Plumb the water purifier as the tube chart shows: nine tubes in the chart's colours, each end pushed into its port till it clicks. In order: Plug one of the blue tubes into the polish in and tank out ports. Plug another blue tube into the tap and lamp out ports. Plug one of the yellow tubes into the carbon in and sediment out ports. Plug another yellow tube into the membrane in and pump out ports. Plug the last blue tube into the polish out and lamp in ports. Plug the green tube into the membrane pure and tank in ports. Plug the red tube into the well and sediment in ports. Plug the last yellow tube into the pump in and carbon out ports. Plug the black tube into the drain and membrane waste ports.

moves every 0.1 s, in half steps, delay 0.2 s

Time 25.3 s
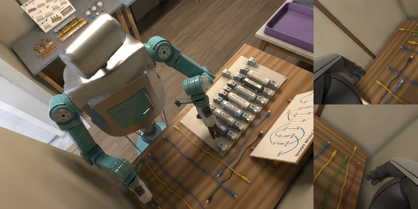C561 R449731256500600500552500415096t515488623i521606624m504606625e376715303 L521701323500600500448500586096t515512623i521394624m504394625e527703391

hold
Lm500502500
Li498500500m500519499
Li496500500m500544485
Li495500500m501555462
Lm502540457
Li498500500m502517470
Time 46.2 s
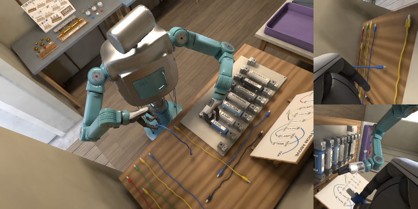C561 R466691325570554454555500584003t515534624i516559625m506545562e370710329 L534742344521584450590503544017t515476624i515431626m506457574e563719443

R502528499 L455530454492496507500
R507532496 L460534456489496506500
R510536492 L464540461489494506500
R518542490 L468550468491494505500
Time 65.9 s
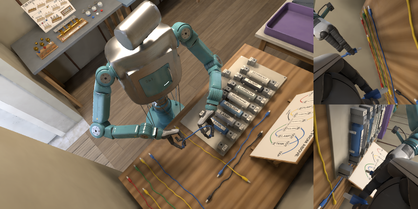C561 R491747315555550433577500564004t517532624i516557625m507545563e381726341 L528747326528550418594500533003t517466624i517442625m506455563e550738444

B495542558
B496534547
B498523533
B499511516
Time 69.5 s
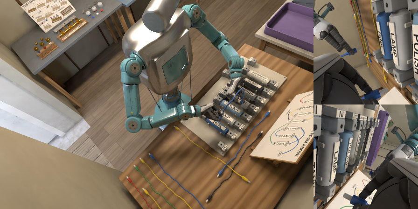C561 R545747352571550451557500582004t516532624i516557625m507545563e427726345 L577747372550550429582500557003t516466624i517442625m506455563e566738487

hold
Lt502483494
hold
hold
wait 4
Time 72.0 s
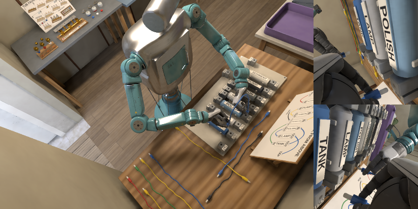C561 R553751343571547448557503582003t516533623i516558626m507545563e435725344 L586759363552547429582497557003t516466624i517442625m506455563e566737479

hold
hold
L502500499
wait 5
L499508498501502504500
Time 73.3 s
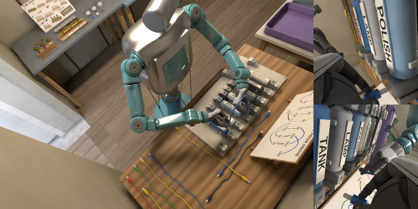C561 R553751343571547448557503582003t516533623i516558626m507545563e435725344 L586761362550549429582499557003t517466624i517442625m506455563e567736478

L500512500
L501512502
L501514502
L501516504
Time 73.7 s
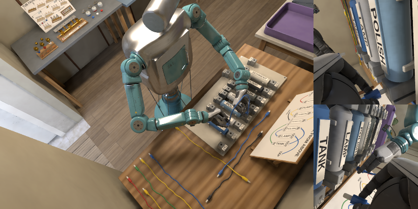C561 R553751343571547448557503582003t516533623i516558626m507545563e435725344 L586763362550550429582499557003t517466624i516442625m506455563e566737478

L501518504
hold
hold
hold
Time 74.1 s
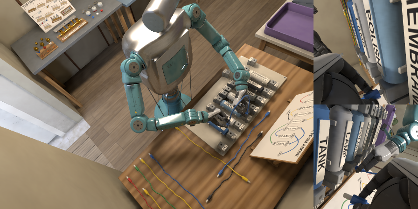C561 R553751343571547448557503582003t516533623i516558626m507545563e435725344 L586765362550549428582500557003t516466624i516441626m506455563e566737478

hold
hold
hold
hold
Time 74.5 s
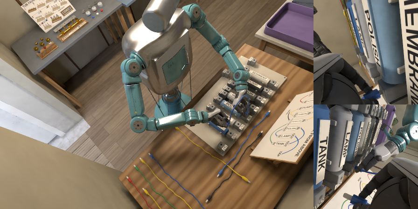C561 R553751343571547448557503582003t516533623i516558626m507545563e435725344 L586765362550549428582500557003t516466624i516441626m506455563e566737478

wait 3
Lt502489497i502511496
L501504502500500500500t500497499i500503499
L501502502t500501500i500499500
L502496499503500501500t500502500i500499500
L501486497509500508500t500502500i500499500
L501476496516500511500t500502500i500498500
L501474497519498513500t500503500i500497500
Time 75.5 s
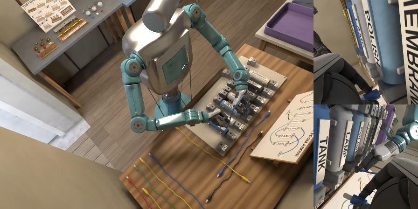C561 R553751343571547448557503582003t516533623i516558626m507545563e435725344 L586765362549550429582500557006t516468624i516439626m506455563e566737478

L499478498519498513500t500502500
L500486500511500509500t500501500m500502503
Li499499500m500502505
Lm500501507
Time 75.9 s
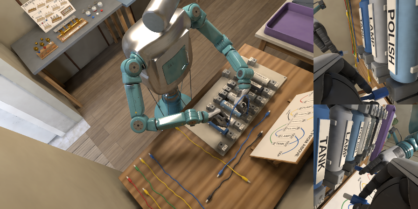C561 R553751343571547448557503582003t516533623i516558626m507545563e435725344 L586761362546561435582500557010t516470624i516437626m506455563e569733474

hold
Lm500500503
Lm500500502
Lm500500502
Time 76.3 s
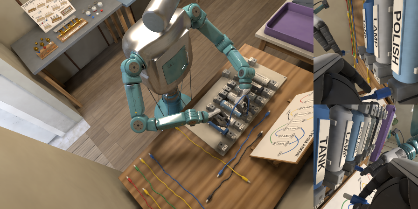C561 R553751343571547448557503582003t516533623i516558626m507545563e435725344 L586760362544564437582500557010t515471624i515435626m506457570e570733473

Lt500498500i500503500m500499503
Lt500495500i501507500
hold
Lt500496500i501507499
Lt500496500i501507500
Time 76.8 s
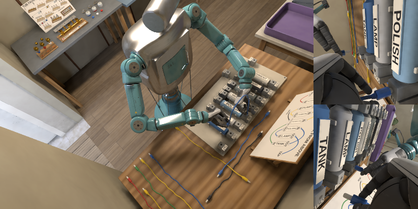C561 R553751343571547448557503582003t516533623i516558626m507545563e435725344 L586760362544564437582500557005t516468624i516440626m507456574e570733473

Lt499496500
Lt499496500
Lt500497499i501507498
Lt500492497i501511496m500500498
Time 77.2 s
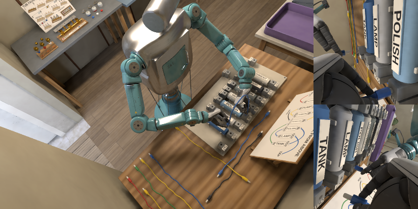C561 R553751343571547448557503582003t516533623i516558626m507545563e435725344 L586760362544564437582500557000t515465625i516445627m507456574e570733473

Lt501489496i502514495m500500497
Lm500500497
L500500500t501489497m500500497
Li502514495m500500497
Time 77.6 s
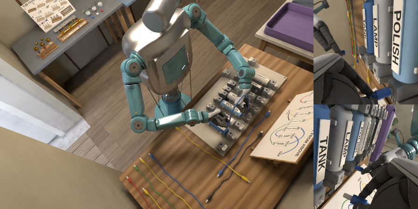C561 R553751343571547448557503582003t516533623i516558626m507545563e435725344 L586760362544564437582500557000t515464624i516446626m507456572e570733473

L500502500m500500497
L500506500t501488496m500500497
L501512502m500500497
L502520506m500500497
L503526508
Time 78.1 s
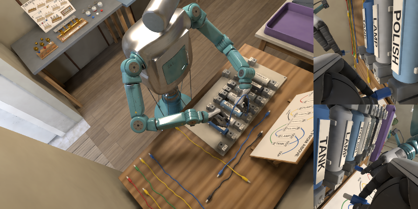C561 R553751343571547448557503582003t516533623i516558626m507545563e435725344 L586760362544564437582500557000t515464624i516447626m507456567e570733473

L503532508m500499498
L503534508
L503538509
L503538509
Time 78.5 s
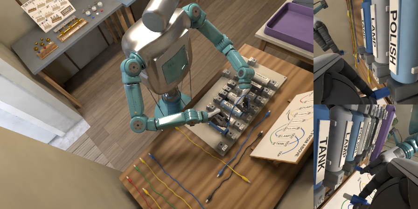C561 R553751343571547448557503582003t516533623i516558626m507545563e435725344 L586761362544562436582501557000t514463624i516446626m507456564e569733474

L503538509
L505538509
hold
hold
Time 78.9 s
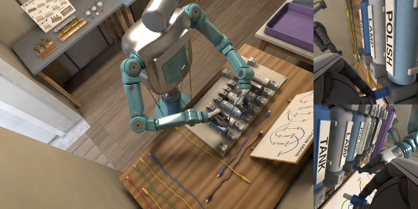C561 R553751343571547448557503582003t516533623i516558626m507545563e435725344 L586762362544562435582502557000t513462624i516445627m507455564e569734474

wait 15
L503528509t503492498i502514496
R504502499 L503526508t503501499i501503498m500501504
R507506496 L502520506504500501500t502511501i499489500m500500506
R511510490503500501500 L502512506503500501500t502513501i499484500m500502508
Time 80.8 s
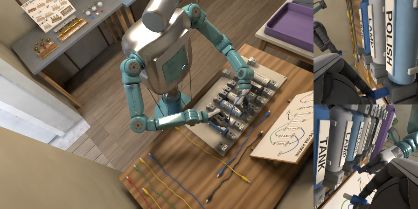C561 R553751343571547448557503582003t516533623i516558626m507545563e435725344 L586762363544562435582502557000t513462624i516444627m507455564e569734474

R518516484504500501500 L496502508t501512501i499483498m500501507
R521522480504500499500 L490484508497502499500t500506500i500491497m500501504
R518528479504500499500 L482474521i500499499
R516526480 L475472534i500503500m500499501
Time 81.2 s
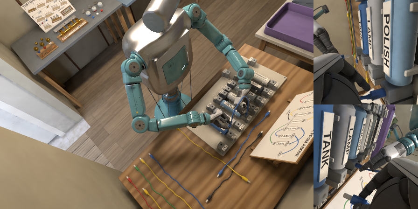C561 R556754341571549449557502582003t516533623i516558626m507545563e438724343 L586763364544563436582502557017t515475625i515429626m507457573e569734475

R514520485 L472464547
R508514493 L470456554e499504553
L473450553
Rt502514495i503483493 L482450546
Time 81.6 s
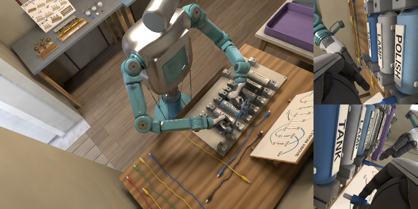C561 R560759337571549450557500582003t516533623i516558626m507545563e442722342 L580755372544562435582501557018t515476624i515430625m507456574e570734483

L492462532
L498476520
L501488510
hold
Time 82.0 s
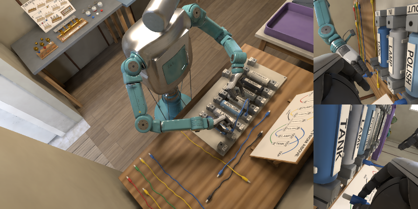C561 R560759337571549450557501582004t516533624i518558625m507545563e442722342 L577746381544562435582501557018t515476624i515430625m507456574e571733492

L500500500
hold
hold
hold
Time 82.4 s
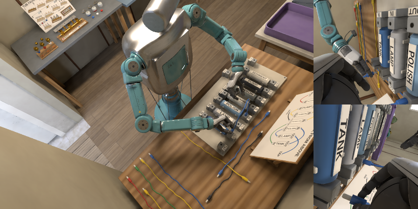C561 R560759337571549450557501582004t516533624i518558625m507545563e442722342 L577745381544562435582502557018t515476624i515430625m507456574e572733493

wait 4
Rt503516495i500484494
R500504500503500497500
R500512500505500490500
R499516498503502489500
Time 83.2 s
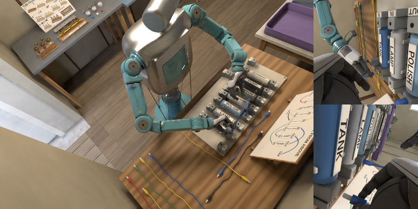C561 R560759337571549450557500582004t517533624i516558625m507545563e442722342 L577745381543562435582502557018t515476624i515430625m507456574e571733493

R499516498
R501512502
R500510500t500515496
R497512499
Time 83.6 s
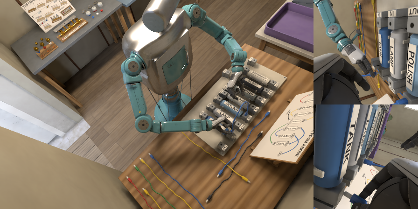C561 R560762337574546450558495581003t518533624i516558625m507545562e442722342 L577745381543562435582502556018t515476624i515430625m507456574e571733493

R497516499
R497518499
R496522499e501506502
R495524497e497510505
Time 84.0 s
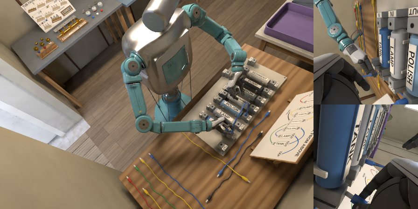C561 R560763336574545450558495581003t517533624i516558626m507545562e442722342 L577745382544562435582502557018t515476624i515430625m507456574e571733493

hold
Rt500511496i502488495
Rt500510496i502490496
Rt498496502i499506503m499499512
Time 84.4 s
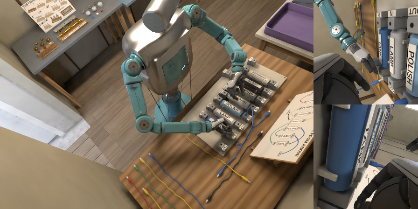C561 R559766336574546450558495581000t517540623i517550623m507545562e442723342 L577745381543562435582502556018t515476624i515430625m507456574e572733493

Rt499499502i500502502
Rt499500502i499500502
Rt500504500i500497500
Rt500505500
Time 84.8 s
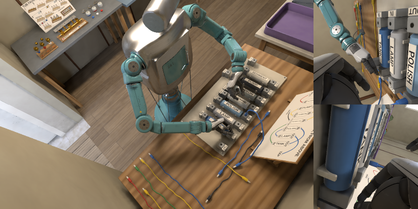C561 R559766336574546450558496581000t515538624i517553625m506543573e442723342 L577745381543562435582502556018t515476624i515430625m507456574e572733493

Rt500507498i501493498m500500499
Rt501510496i502489496m501500497
Rt500505498i501494498
Rm500500497
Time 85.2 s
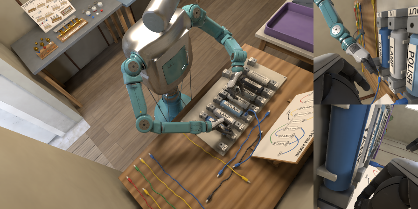C561 R559766336574546450558496581000t515541625i517552626m506544574e442723342 L577745381543562435582502557018t515476624i515430625m507456574e572733493

Rt501504499i501496499m500500497
Rm500500497
hold
Rt500504499
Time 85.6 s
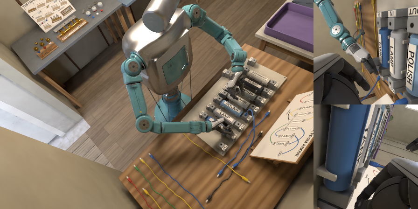C561 R559766336574546450558496581000t515540624i517551626m506544570e442723342 L577745381543562435582502557018t515476624i515430625m507456574e572733493

Ri500497499
hold
R497496503t500499499i500503500m500500501 L498498501499496503500
R491488505t500490500i499515502m500500504 L496498501499492504500
R484478509t500484499i499517500m500500506 L494496502498486507500
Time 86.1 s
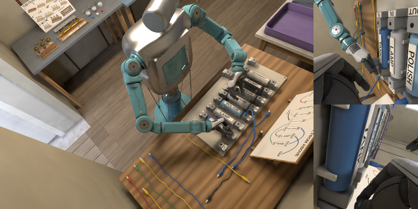C561 R559766336574546450558496581000t515540625i517551625m506544568e442723342 L577745381543562435582502557018t515476624i515430625m507456574e572733493

R477468514t500486500i498521501 L492494503497478511500
R466462513501500504500t500492500i499512499 L489494504497472516500
R457456510505500509500i499505499 L487494504495470516500
R447452505506500513500 L489492504495468516500
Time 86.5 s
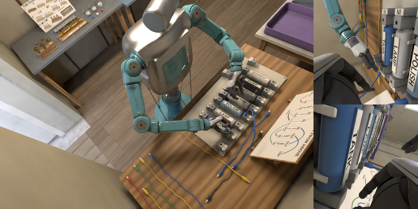C561 R556762338574546450558496581014t515526624i516566627m507544574e438725343 L576744382547564439576507565018t515476624i515430625m507456574e569736493

R439452501510498518500 L489492504495466516500
R435452496511498522500 L489492504496468518500
R434452492511498522500t500501500 L489490504496468518500
R441458494511498520500 L489492504497468516500
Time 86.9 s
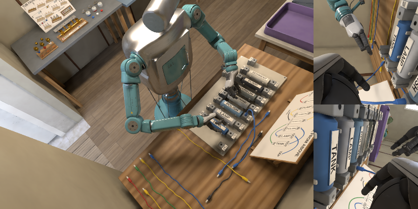C561 R545752340569555453558497581019t515523624i515571626m507544574e427721341 L574743383551568448557518580018t515476624i515430625m507456574e560742491

R450464496510498518500 L489492504497466516500
R463474496506500513500 L489492504496466518500
R478484497505500509500 L489492504496468518500e453516473
R489494499 L491492505497468516500e470508478
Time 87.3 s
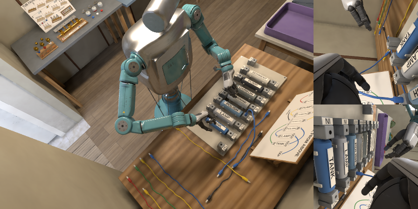C561 R531744339561568458557500582018t515524624i515571626m507544574e419711336 L572742385553574459533527591018t515476624i515430625m507456574e549748486

L491492505497468516500e482504478
R500500500 L491492503497470516500e492502482
L491494503496476514500e499500484
L494496502497482509500e503498491
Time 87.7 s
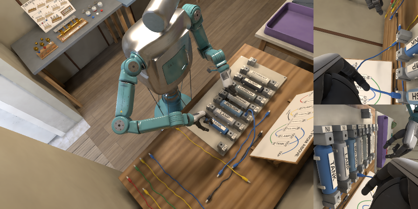C561 R528742338558571459557500582018t515524624i515571626m507544574e417708336 L570740386552579468510532594018t515476624i515430625m507456574e542750481

L496498501499488504500
L498498501
hold
hold
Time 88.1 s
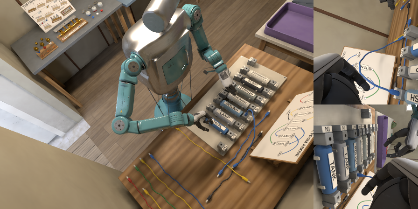C561 R528741338558571459557500582018t515524624i515571626m507544574e417708336 L568739387549583475490534593018t515476624i515430625m507456574e541750479

B501499499
B506493492
B514482479
B523470466
B529461456
